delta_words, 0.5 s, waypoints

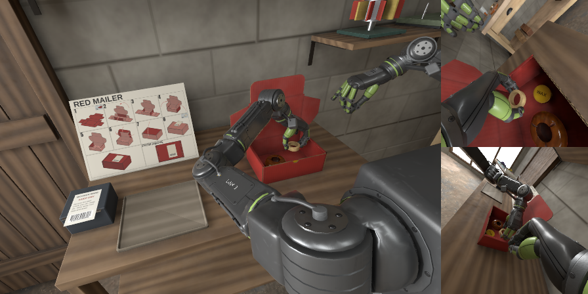R 393 337 644, -26 96 0, -96 -26 1, 0, tips 14 41 124, 21 51 126, 4 50 125, -12 51 122, -28 90 109. L 233 471 655, -3 100 9, -96 -1 -27, 39, tips 15 -19 124, 24 -74 125, 6 -74 125, -10 -43 56, -22 -42 51. Base. Camera 1379, -4 57 82, 100 8 0

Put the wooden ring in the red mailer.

R right 0 tipaway 0t500503499i500496498m500499500r500500500l500500500 L left 2 down 41 away 2 tipaway 0 close 15t501486497i500505499m500510497r500500500l500500500 B500500500
